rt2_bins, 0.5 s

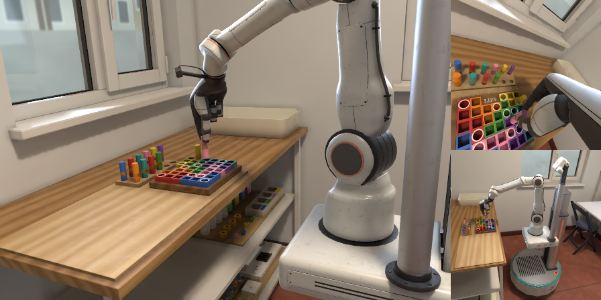R 562 -188 140, -4 5 -100, 73 -68 -7, 3, tips 22 50 176, 22 85 178, 9 64 90, -14 60 81, -31 59 73. Base. Camera -63 840 426, 46 -85 -27, -89 -46 -5

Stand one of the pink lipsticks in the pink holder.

0 110 129 117 130 131 128 255 128 128 128 128 128 128 128 128 128 128 128 128 128 128 128 128 128 128
